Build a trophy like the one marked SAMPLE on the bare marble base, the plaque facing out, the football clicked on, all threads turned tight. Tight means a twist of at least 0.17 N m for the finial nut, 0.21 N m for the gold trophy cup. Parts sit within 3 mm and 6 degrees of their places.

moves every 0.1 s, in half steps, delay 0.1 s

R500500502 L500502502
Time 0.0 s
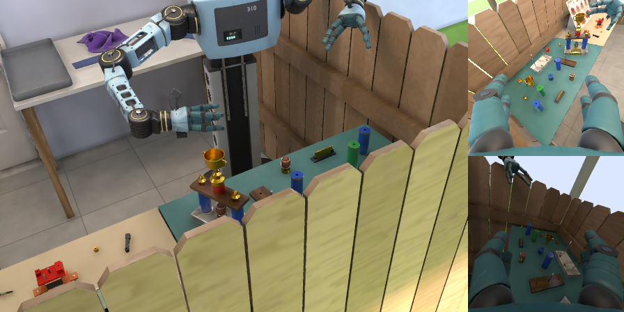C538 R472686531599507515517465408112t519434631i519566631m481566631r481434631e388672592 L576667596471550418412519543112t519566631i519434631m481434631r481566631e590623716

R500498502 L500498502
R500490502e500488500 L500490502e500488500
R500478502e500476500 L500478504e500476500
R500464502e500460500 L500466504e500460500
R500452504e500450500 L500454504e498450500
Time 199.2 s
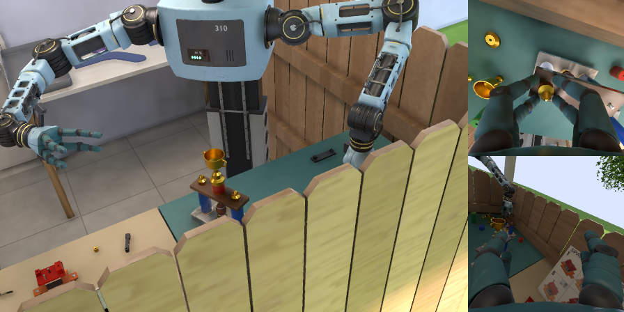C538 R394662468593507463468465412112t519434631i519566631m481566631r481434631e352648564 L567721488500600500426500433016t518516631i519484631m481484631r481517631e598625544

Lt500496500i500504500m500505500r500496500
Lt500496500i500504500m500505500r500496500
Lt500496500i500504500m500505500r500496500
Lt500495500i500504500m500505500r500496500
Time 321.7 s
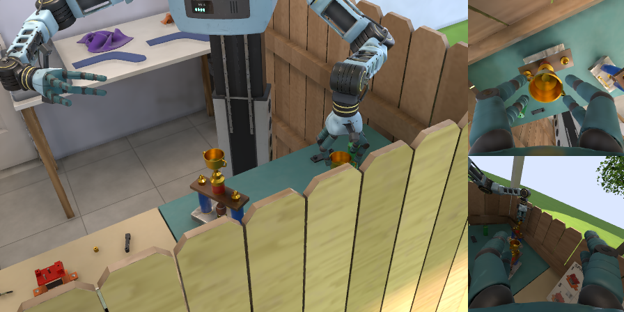C538 R399635491593507464468465412112t519434631i519566631m481566631r481434631e357621587 L553688480499600500402499481056t519536631i519464631m481464631r481536631e583647550

L500512504500372500500
L500530504500400498500
L500538502500436498500
L500530502500466498500
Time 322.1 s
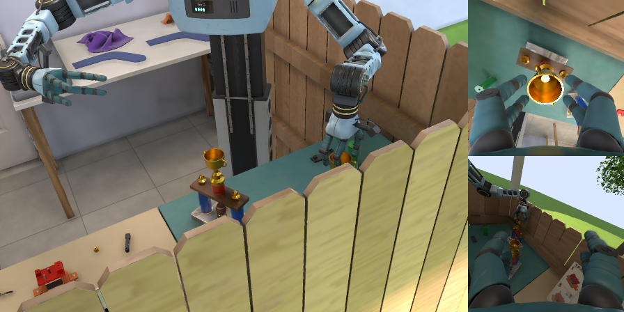C538 R399635491593507464468465412112t519434631i519566631m481566631r481434631e357621587 L553690481499600500436499423056t519536631i519464631m481464631r481536631e579652551

hold
L502504502500496500500
L502502502
hold
Lt500494500i500506500m500506500r500494500
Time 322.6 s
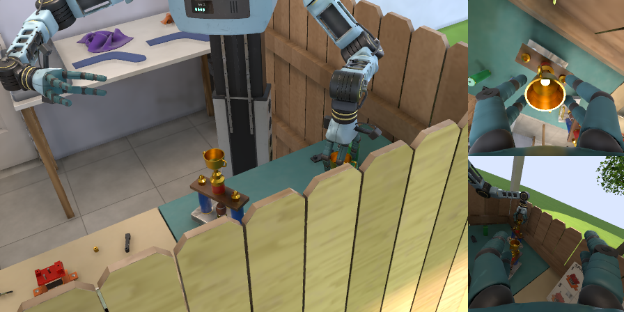C538 R399635491593507464468465412112t519434631i519566631m481566631r481434631e357621587 L553693481500600500444500417056t519536631i519464631m481464631r481536631e578654552

Lt500488500i500512500m500512500r500488500
Lt500488500i500512500m500512500r500488500
Lt500496499i500507499m500507499r500493499
Lt500494497i500513496m500514496r500487496
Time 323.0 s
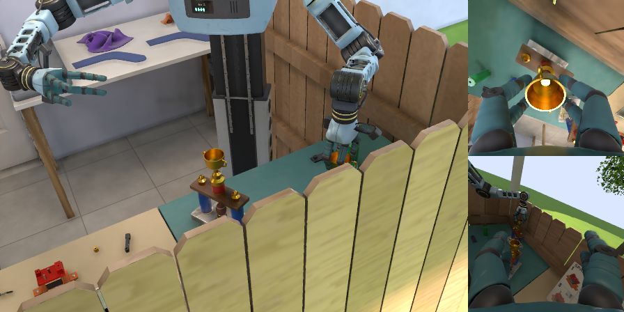C538 R399635491593507464468465412112t519434631i519566631m481566631r481434631e357621587 L553693481500600500444500417039t519527631i519472631m481471631r481528632e578654552

Lt499488496i500522493m500523493r500478493
L500500502500508500500t499486496i500523492m500524492r500477492
L500500502500544500500i500522493
L500498502500588500500
L500498502498622500500e530464491
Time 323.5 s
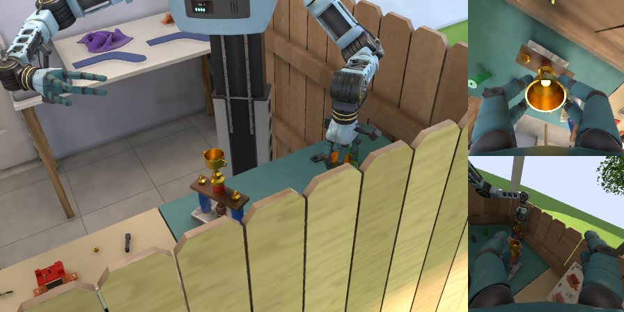C538 R399635491593507464468465412112t519434631i519566631m481566631r481434631e357621587 L553693481500600500439500421035t519525630i519474630m481473631r481527631e578654552

L500498502498636500500
L500498502498640500500
L500498502500642500500
L500498502500644502500
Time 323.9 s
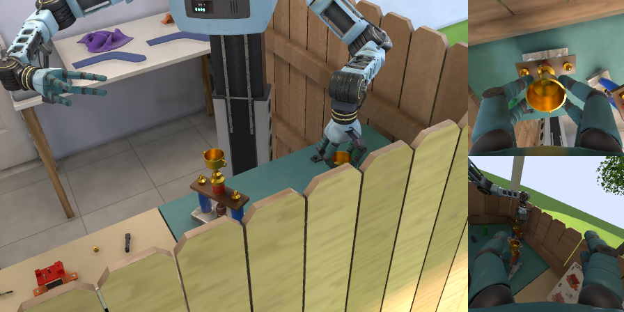C538 R399635491593507464468465412112t519434631i519566631m481566631r481434631e357621587 L553693481500600500402500481035t519525630i519474631m481473631r481527631e583649551

L500498502500644502500
L502498502500642502500
L502498502498642500500
L502498502498642500500
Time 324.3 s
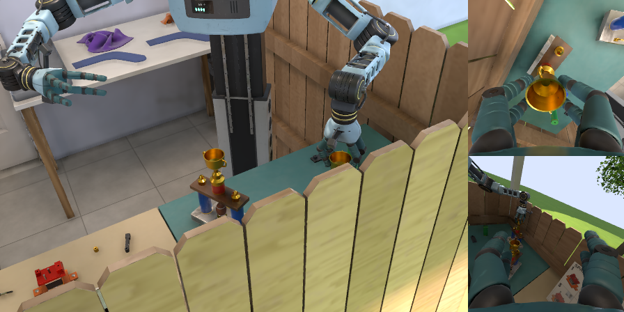C538 R399635491593507464468465412112t519434631i519566631m481566631r481434631e357621587 L553693481500600500418500558035t519525630i519474631m481473631r481527631e586644550

L502498502500642500500
L502498500500642500500
L502498500500644500500
L502498500500644500500
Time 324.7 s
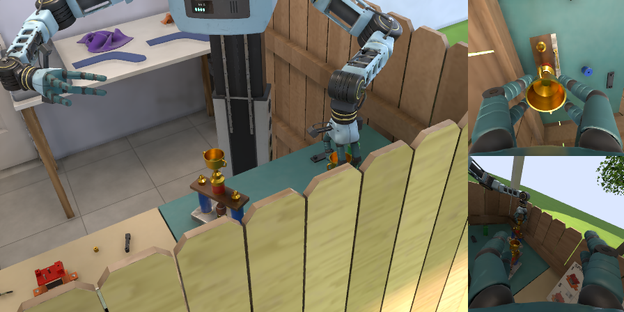C538 R399635491593507464468465412112t519434631i519566631m481566631r481434631e357621587 L553693481500600500485500599035t519525630i519474631m481473631r481527631e588640549

L500498502500644500500
L500498502500642500500
L500498500500642500500
L500498500500642500500
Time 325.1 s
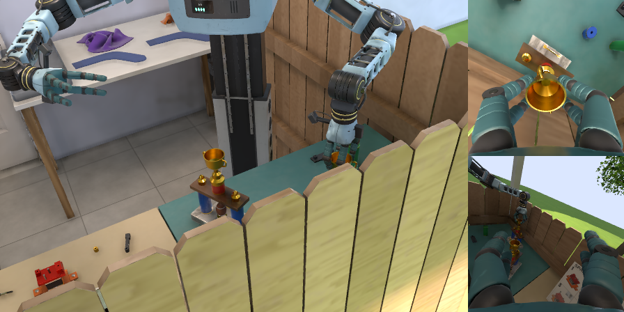C538 R399635491593507464468465412112t519434631i519566631m481566631r481434631e357621587 L553693481500600500562500579035t519525630i519474631m481473631r481527631e589637548

L500498500500642500500
L500498500500644500500
L500498500500644500500
L500498502500644500500
